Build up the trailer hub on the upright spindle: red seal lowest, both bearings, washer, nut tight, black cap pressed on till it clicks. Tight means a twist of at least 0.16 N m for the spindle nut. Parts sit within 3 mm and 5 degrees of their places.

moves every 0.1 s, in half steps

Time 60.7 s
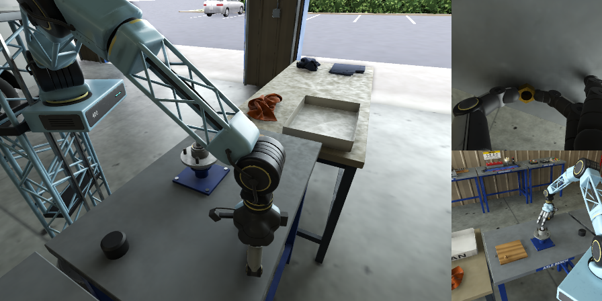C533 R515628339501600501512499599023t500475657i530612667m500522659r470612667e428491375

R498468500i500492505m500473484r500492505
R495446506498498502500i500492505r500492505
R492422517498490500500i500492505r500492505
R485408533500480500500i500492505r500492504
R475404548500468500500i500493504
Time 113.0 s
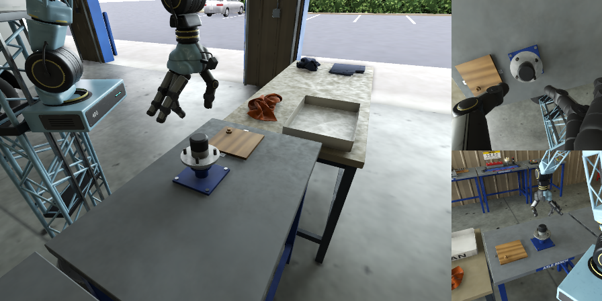C533 R476563416500600500424500434071t500452676i530624657m500546678r470622659e394426462

done
